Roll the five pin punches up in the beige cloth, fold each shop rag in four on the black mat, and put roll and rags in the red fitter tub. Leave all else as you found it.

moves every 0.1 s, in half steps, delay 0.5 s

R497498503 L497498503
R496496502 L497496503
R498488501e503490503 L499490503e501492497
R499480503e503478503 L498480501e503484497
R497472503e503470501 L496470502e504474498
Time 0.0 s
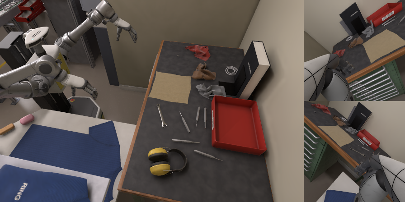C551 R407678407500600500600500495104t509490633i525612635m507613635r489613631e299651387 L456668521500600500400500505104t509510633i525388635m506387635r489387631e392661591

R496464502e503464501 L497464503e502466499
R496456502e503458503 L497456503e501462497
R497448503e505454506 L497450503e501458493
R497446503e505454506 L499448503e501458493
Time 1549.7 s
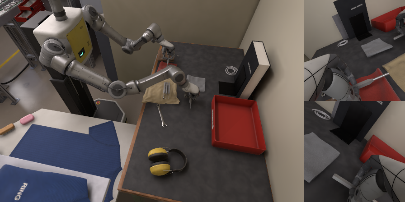C551 R561716430500600504599500483000t518540622i519562623m507548570r489545562e450681418 L530704513501597477401504512000t518460622i519438624m507452569r489455562e451713568

R495492502 Lt498495498
R490490502 Lt498495498
R486486504 Lt498495498
R485482505 Lt498495498
R482480508e498496492 Lt498495498
R479478512 Lt498495498
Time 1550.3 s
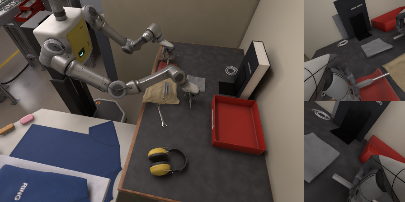C551 R561715430500600504599500483000t518540622i519563623m507548570r489545562e450681418 L530704513501597477401504512000t518460622i519438624m507452569r489455562e451713568

R474478514 Lt498495498
R468480517 Lt498495498
R467486519 Lt498495498
R467490519501502502500 Lt498495498
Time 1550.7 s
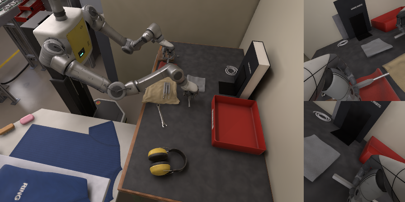C551 R558712431501600503599500483000t518540622i519563623m507548570r489545562e448682416 L530704513501597477401504512000t518460622i519438624m507452569r489455562e451713568

R465494520501504502500 Lt498495498
R466496522 Lt498495498
R466496522500502500500 Lt498495498
R466496522 Lt498495498
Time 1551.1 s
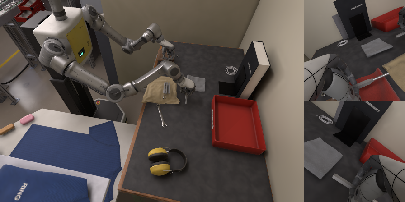C551 R553709435501600504599500483000t518540622i519563623m507548570r489545562e446686414 L530704513501597477401504512000t518460622i519438624m507452569r489455562e450713568

R466496522501502502500 Lt498495498
R466498522503502501500 Lt498495498
R466496522502502499500 Lt498495498
R465496520 Lt498495498
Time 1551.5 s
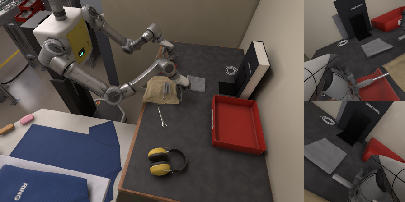C551 R546708439501600504598500481000t518540622i519563623m507548570r489545562e443691414 L530704513501597477401504512000t518460622i519438624m507452569r489455562e450713568

R465496520501502502500 Lt498495498
R465498520501504502500 Lt498495498
R466498522 Lt498495498
R468498521500502500500 Lt498495498
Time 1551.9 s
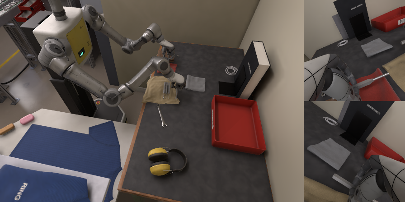C551 R539708444502600505598499479000t518540622i519563623m507548570r489545562e439695414 L530704513501597477401504512000t518460622i519438624m507452569r489455562e451713568

R468502521501502502500 Lt498495498
R467506519501502502500t500505498e490512502 Lt498495498
R473510517t500505498 Lt498495498
R479512512t500505498 Lt498495498
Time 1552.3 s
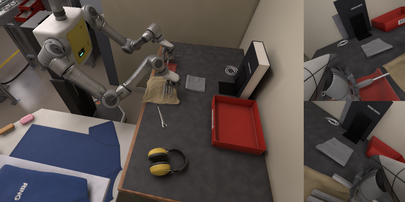C551 R532708449502600505597500477000t518540622i519563623m507548570r489545562e437699415 L530704513501597477401504512000t518460622i519438624m507452569r489455562e451713568

R485514507t500505498 Lt498495498
R489512505t500505498 Lt498495498
R491510504t500505498 Lt498495498
R494506501t500505498 Lt498495498
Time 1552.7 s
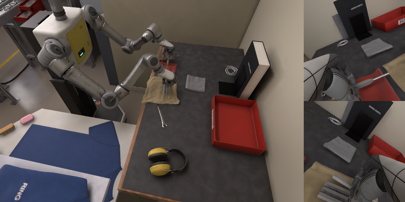C551 R525709453502600506597500476000t518540622i519563623m507548570r489545562e434703416 L530704513501597477401504512000t518460622i519438624m507452569r489455562e451713568

Rt500505498 Lt498495498
R497498499t500505498 Lt498495498
Rt500505498 Lt498495498
Rt500505498 Lt498495498
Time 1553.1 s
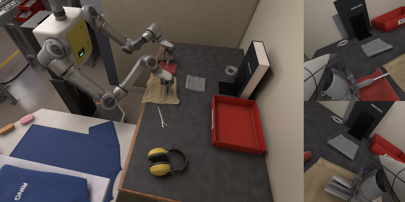C551 R523713454501600506597500476000t518540622i519563623m507548570r489545562e432705417 L530704513501597477401504512000t518460622i519438624m507452569r489455562e451713568

Rt500505498 Lt498495498
R496498502498498501500t500505498 Lt498495498
R496500502496496500500t500505498 Lt498495498
R498502501494496501500t500505498 Lt498495498
R498504501492496502500t500505498 Lt498495498
R496502502492494502500t500505498 Lt498495498
R496502502492494502500t500505498 Lt498495498
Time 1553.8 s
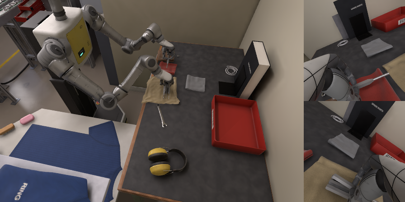C551 R523713454501600505597501476000t518540622i519563623m507548570r489545562e432705417 L530704513501597477401504512000t518460622i519438624m507452569r489455562e450713568

R496504502492496502500t500505498 Lt498495498
R498504501496496500500t500505498 Lt498495498
R497504499t499505498 Lt498495498
R497504499500500500500t499505498 Lt498495498
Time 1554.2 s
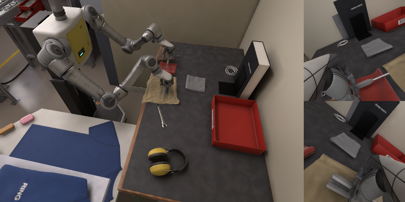C551 R523714454500600500598500480000t518540622i519563623m507548570r489545562e432704416 L530704513501597477401504512000t518460622i519438624m507452569r489455562e450713568

Rt499505498 Lt498495498
R498500501t499505498 Lt498495498
Rt499505498 Lt498495498
Rt499505498 Lt498495498
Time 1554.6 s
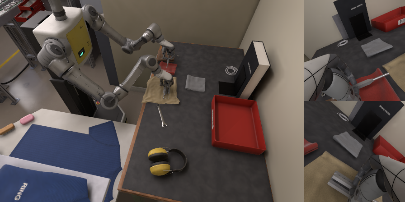C551 R523716454499600496598500483000t518540622i519563623m507548570r489545562e432704416 L530704513501597477401504512000t518460622i519438624m507452569r489455562e450713568

Rt499505498 Lt498495498
Rt499505498 Lt498495498
Rt499505498 Lt498495498
Rt499505498 Lt498495498
